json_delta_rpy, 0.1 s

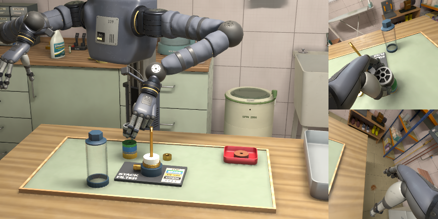R 594 7 241, 0 0 -100, 100 0 0, 96, tips 15 -12 123, 21 106 124, 4 106 125, -13 107 122, -28 104 102. L 457 400 100, 21 -29 -94, -81 -59 0, 41, tips 15 -17 124, 24 -74 125, 6 -73 125, -10 -40 58, -21 -40 53. Base. Camera 1605 1353 693, -77 -55 -33, -58 81 0

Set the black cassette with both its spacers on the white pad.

{"left": {"position": {"x": 2.8, "y": 6.0, "z": 19.6}, "rotation": {"roll": 0.0, "pitch": 0.0, "yaw": 0.9}, "grip": 0.28}}
